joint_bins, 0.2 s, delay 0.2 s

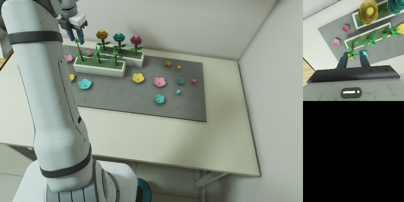R joints -19 36 86 0 59 36, 627 197 187, 1 0 -100, -28 -96 0, 35. Torso joints 495. Base. Camera 13 -130 738, 54 -2 -84, 9 -99 8

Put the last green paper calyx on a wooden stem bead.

128 129 129 128 126 128 76 128 128 128 128
